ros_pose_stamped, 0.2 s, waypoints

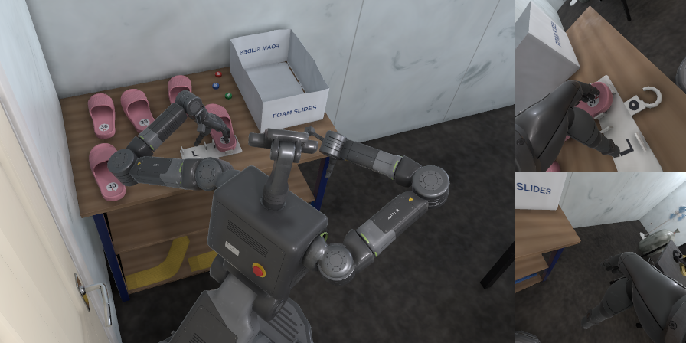R 435 16 165, 0 0 -100, 100 0 0, 96, tips 15 -12 123, 21 106 124, 4 106 125, -13 107 122, -28 104 102. L 293 472 51, -12 9 -99, -86 49 15, 96, tips 16 13 123, 22 -106 124, 3 -107 127, -13 -106 121, -27 -102 104. Base. Camera -635 -449 1487, 50 38 -78, 65 -76 5
right_pose: {position: {x: 0.4353, y: 0.0164, z: 0.1646}, orientation: {x: 0.707, y: 0.707, z: -0.001, w: 0.001}}
right_gripper: {position: 0.0960}
right_thumb: {thumb_x: 0.0149, thumb_y: -0.0120, thumb_z: 0.1231}
right_index: {index_x: 0.0211, index_y: 0.1056, index_z: 0.1242}
right_middle: {middle_x: 0.0039, middle_y: 0.1063, middle_z: 0.1253}
right_ring: {ring_x: -0.0126, ring_y: 0.1067, ring_z: 0.1216}
right_little: {little_x: -0.0282, little_y: 0.1043, little_z: 0.1022}
left_pose: {position: {x: 0.2929, y: 0.4719, z: 0.0505}, orientation: {x: 0.501, y: -0.862, z: -0.068, w: 0.032}}
left_gripper: {position: 0.0960}
left_thumb: {thumb_x: 0.0156, thumb_y: 0.0127, thumb_z: 0.1228}
left_index: {index_x: 0.0216, index_y: -0.1064, index_z: 0.1238}
left_middle: {middle_x: 0.0032, middle_y: -0.1066, middle_z: 0.1266}
left_ring: {ring_x: -0.0130, ring_y: -0.1064, ring_z: 0.1210}
left_little: {little_x: -0.0274, little_y: -0.1016, little_z: 0.1037}
base: {forward: 0.0000, left: 0.0000, turn_left: 0.000}

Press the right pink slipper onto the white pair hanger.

right_pose: {position: {x: 0.4356, y: 0.0162, z: 0.1646}, orientation: {x: 0.707, y: 0.707, z: -0.001, w: 0.000}}
left_pose: {position: {x: 0.2884, y: 0.4579, z: 0.0465}, orientation: {x: 0.498, y: -0.862, z: -0.079, w: 0.042}}
left_thumb: {thumb_x: 0.0157, thumb_y: 0.0133, thumb_z: 0.1225}
left_index: {index_x: 0.0217, index_y: -0.1063, index_z: 0.1238}
left_middle: {middle_x: 0.0047, middle_y: -0.1073, middle_z: 0.1271}
left_ring: {ring_x: -0.0130, ring_y: -0.1066, ring_z: 0.1210}
left_little: {little_x: -0.0281, little_y: -0.1046, little_z: 0.1018}
